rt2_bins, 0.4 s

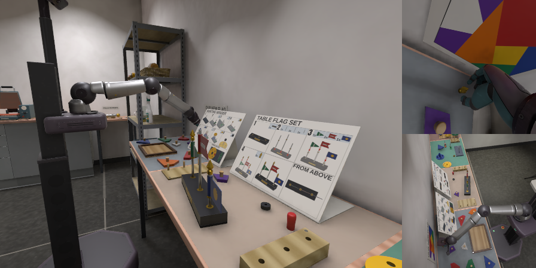R 801 -57 38, -4 -7 -100, 91 -41 -1, 21, tips 15 22 124, 15 71 125, 6 44 74, -10 40 66, -21 39 60. Base. Camera -46 -1203 353, 57 80 -19, 81 -58 0

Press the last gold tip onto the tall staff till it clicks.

0 128 129 120 127 127 128 224 128 131 128 128 124 128 128 128 128 128 128 128 128 128 128 128 128 128
